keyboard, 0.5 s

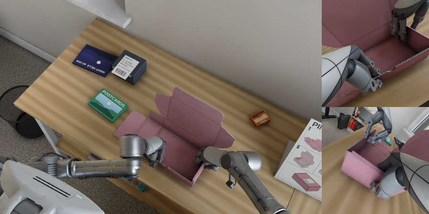R 209 1290 473, -9 100 5, -83 -10 55, 3, tips 18 44 131, 26 62 135, 7 63 133, -11 63 131. L 26 1275 491, 9 97 -22, -59 -12 -80, 0, tips 16 -32 133, 25 -48 134, 6 -49 131, -12 -49 130. Base. Camera 1323, 2 87 50, 100 -3 0

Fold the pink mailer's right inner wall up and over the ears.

R> a1 k5 l7 x3 thumb 0 0 -1 L> d18 r49 s13 i2 e4 l1 z17 thumb -2 8 0 index 1 -15 -1 middle 0 -15 2 ring 0 -13 1
